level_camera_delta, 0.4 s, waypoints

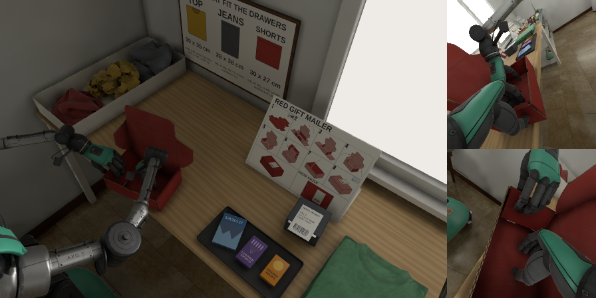R -271 1051 735, 13 98 -13, -70 18 69, 40, tips 15 19 124, 21 74 126, 4 75 125, -12 75 122, -27 77 110. L -408 1019 752, 21 98 -4, -95 21 24, 29, tips 13 -27 123, 21 -68 124, 4 -72 125, -12 -73 122, -27 -74 110. Base. Camera 1854, 1 76 65, 100 -1 0

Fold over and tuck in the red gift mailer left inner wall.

R501513498498500499510t500500500i501521499m500500500l500500500 L495520507506509522487t503488499i500504500m500503500r500502499l500504500 B500500500
